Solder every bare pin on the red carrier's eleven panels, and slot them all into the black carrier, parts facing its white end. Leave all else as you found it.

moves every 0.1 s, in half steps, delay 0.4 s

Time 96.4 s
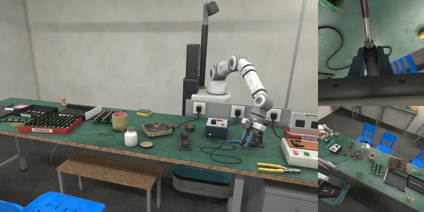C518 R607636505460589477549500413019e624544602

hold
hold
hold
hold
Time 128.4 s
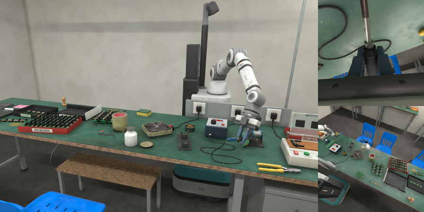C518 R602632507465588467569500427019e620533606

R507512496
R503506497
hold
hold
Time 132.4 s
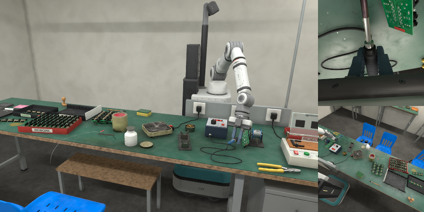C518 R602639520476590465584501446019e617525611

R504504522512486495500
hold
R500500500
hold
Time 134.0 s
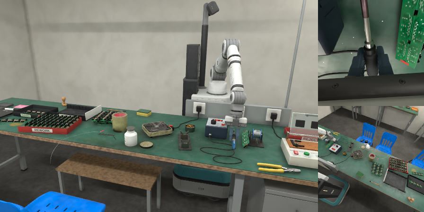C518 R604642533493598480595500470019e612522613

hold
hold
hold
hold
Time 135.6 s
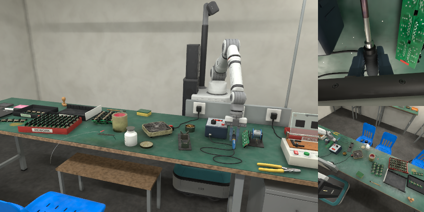C518 R604642533493598480595500470019e612522613

R481412478
R467412478500498500500
R436436484500494500500
R407466493498490499500
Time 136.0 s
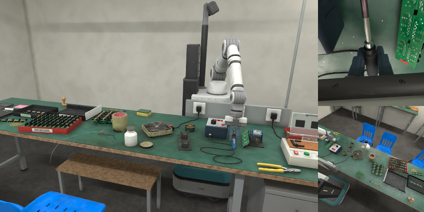C518 R604640532493598480595500470019e612521613

R393488497498490499500
R390494499498488501500
R390496501498488501500
R389500503499488502500
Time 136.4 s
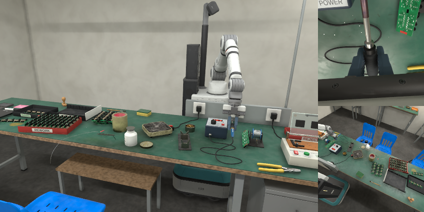C518 R597623528494598480596500473019e609515617

R390508507499488502500
R393516510498490501500
R396526517498490499500
R402534518498490499500
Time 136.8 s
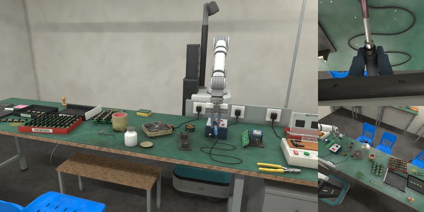C518 R573621527496598478598500482019e596518618

R423546514499492502500
R447554510499494502500
R474554505
R491548502
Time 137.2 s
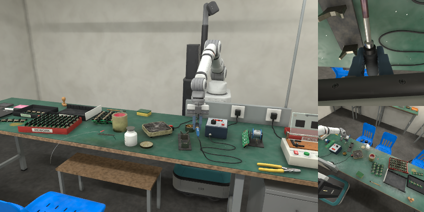C518 R550625529498597477599499490019e584524618

R502536499
R502526499
R500512500
hold
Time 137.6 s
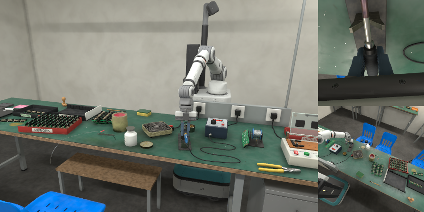C518 R538636531499597477600500495019e576533617

hold
hold
hold
hold
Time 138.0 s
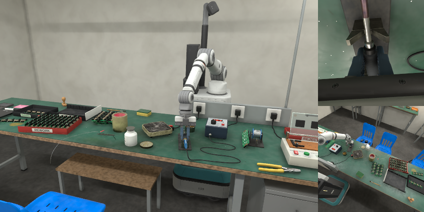C518 R538642531499597477600500495019e575536615

R502500499
hold
hold
hold
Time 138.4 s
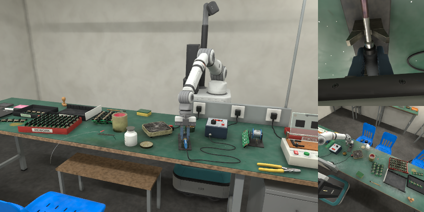C518 R538642531499597477600500495019e575536615

hold
hold
hold
hold
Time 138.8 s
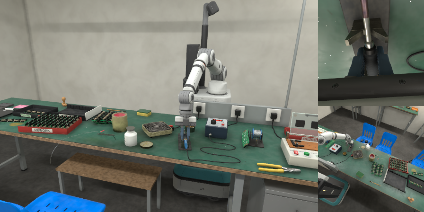C518 R538642531499597477600500495019e575536615

hold
hold
hold
R500500500500500500515
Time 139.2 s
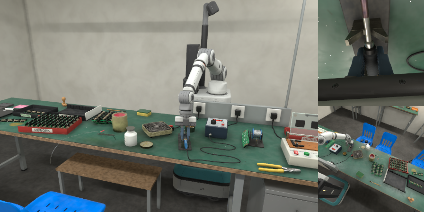C518 R538642531499597477600500495019e575536615

hold
hold
hold
hold
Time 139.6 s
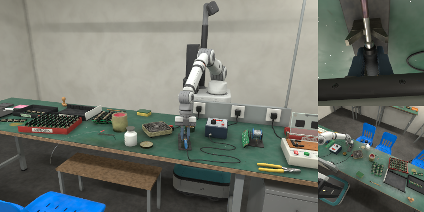C518 R538642531499597477600500495019e575536615

hold
R499496502
R500474506
R505446514
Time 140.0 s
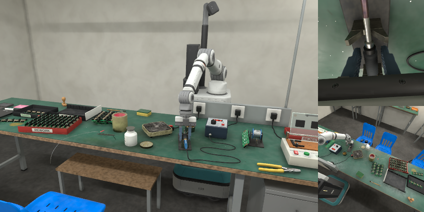C518 R538642531499597477600500495034e575536615

R524426519501500502500
R546426521502502507490
R571438520506504510500
R588454518507506512500
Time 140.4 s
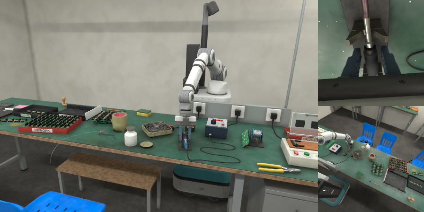C518 R538640532499597477600500495034e575535616

R597466516507506512500
R599472517509508513500
R599478519509508513500
R600484519510508515500
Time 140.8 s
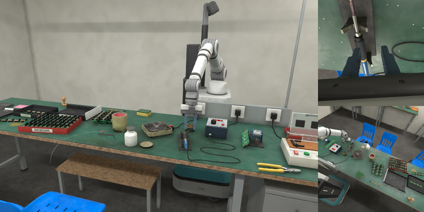C518 R547625536494598479600504493031e583520621

R600492519510510515500
R602496520510510515500
R602500522513510514500
R602502522512510516500
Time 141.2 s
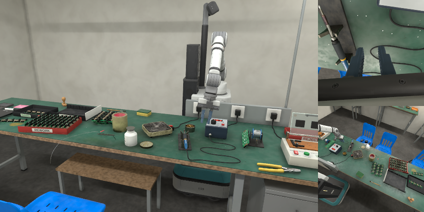C518 R568619540483597484598515488024e598510624

R600502521512510516500
R602502522512512516500
R602502522512512516500
R602502522512510516500
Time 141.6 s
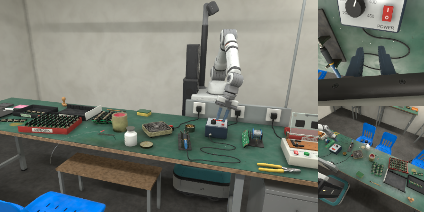C518 R590618545471596494595527483024e612507624

R600504521512510516500
R598510521512510518500
R581536516513508522500
R558562510511506528500
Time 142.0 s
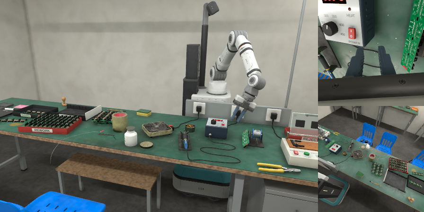C518 R611618550459591504589541479024e626510622

R531572502510502525500
R515562500507500521500
R504536499505500512500
hold
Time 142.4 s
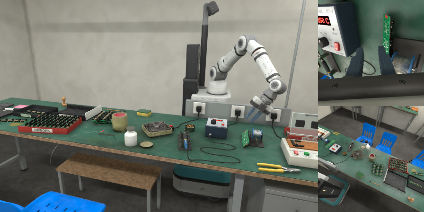C518 R631621554447584515580555477024e641518618

R498500499
hold
hold
hold
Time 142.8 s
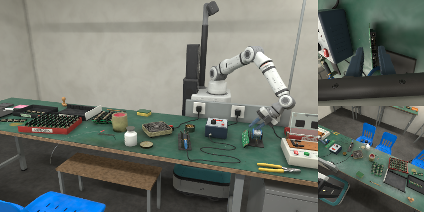C518 R636633554435573520570568480024e649533612

hold
hold
hold
hold
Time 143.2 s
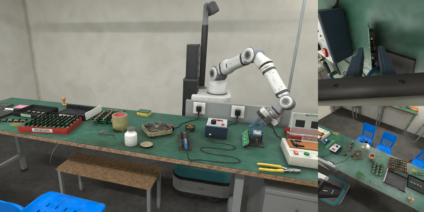C518 R635634554435573520570568480024e649533611

hold
hold
hold
hold
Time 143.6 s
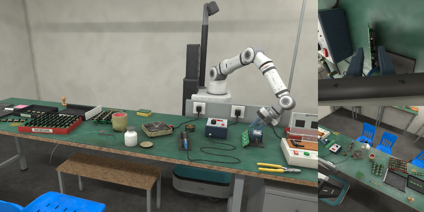C518 R635634554435573520570568480024e649533611

hold
hold
hold
hold
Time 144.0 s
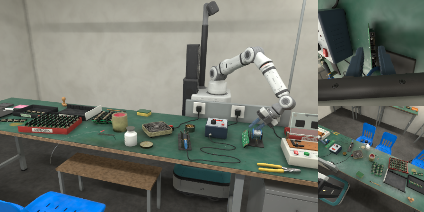C518 R635634554435573520570568480024e649533611

hold
hold
hold
R490514506498502499500
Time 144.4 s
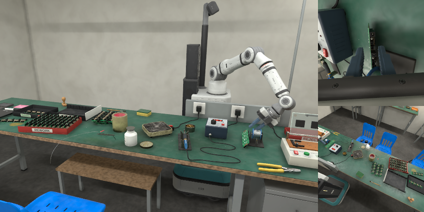C518 R635634554435573520570568480024e649533611

R479528509
R475530510499502502500
R478524506
R486516505
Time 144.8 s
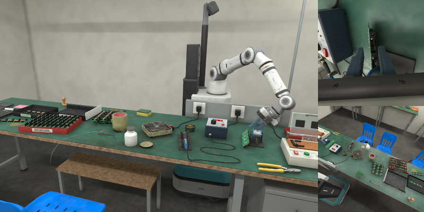C518 R635634554435573520570568480024e649533611

hold
hold
R500498500498500499476
hold
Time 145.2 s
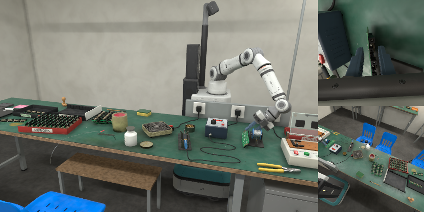C518 R631639556435573520570568478024e647535610

hold
hold
hold
hold
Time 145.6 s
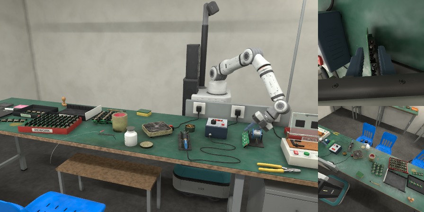C518 R630640556435573520570568478024e647535610

R500498500
R493484502501500498500
R486466505500500494500
R482448505494500484500
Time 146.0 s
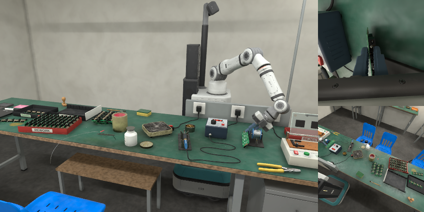C518 R630640556435573520570568478008e647534610

R484438506490500475500
R486436506490500470500
R486440506490500468500
R486444506490500468500
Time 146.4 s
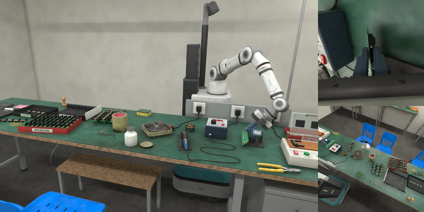C518 R629637557436574520571567478008e645531611

R488446507490500468500
R490446508490500468500
R490448508490500468500
R488448507490500468500
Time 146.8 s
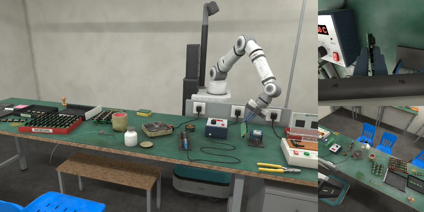C518 R626624558453587514583549474008e636514620

R488448507490500468500
R488450507490500470500
R490456506490500475500
R495472503496500484500
